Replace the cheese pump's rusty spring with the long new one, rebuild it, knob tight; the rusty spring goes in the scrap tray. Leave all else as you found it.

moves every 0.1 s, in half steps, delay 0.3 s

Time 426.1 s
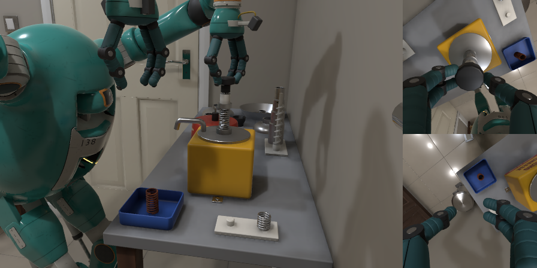C518 R473517387500600500565500576040t500471645i512528647m488528646e416482345 L515525433500600500425500434034t500527645i512476646m488476646e502483504

L500502498502606500500e496492503
L500504498502606500500
L500504498500606500500
L500504498500606502500
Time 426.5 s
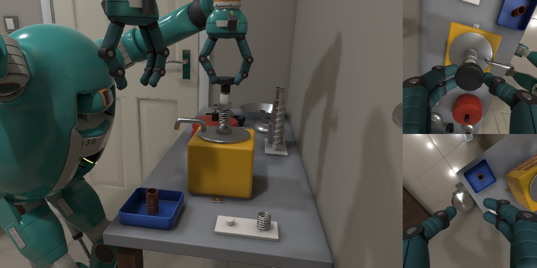C518 R473517387500600500565500576040t500471645i512528647m488528646e416483345 L515525433500600500401500517034t500527645i512476646m488476646e502484504

L500504498502606500500
L499504496502598500500
L500502498502560500500e500502498
L500502498500522500500
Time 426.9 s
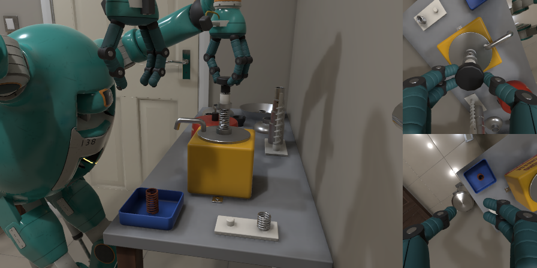C518 R473517387500600500565500576040t500471645i512528647m488528646e416483345 L515525433500600500443500582034t500527645i512476646m488476646e503487504

L500504498500504500500
hold
Lt500482494i500513496m500514496
L500502498500496500500t500494499i500505499m500505499
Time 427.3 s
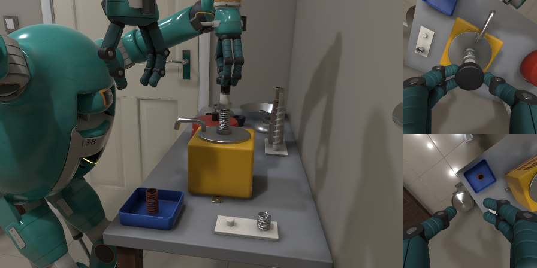C518 R473517387500600500565500576040t500471645i512528647m488528646e416483345 L515525433500600500476500597034t500527645i512476646m488476646e503487504

L500502498500492500500t500501500i500499500m500499500
L500504498500488500500t500502500i500498500m500498500
L500504498500482500500t500502500i500496500m500497500
L500502498500458500500t500502500m500497500
L500500498500432500500
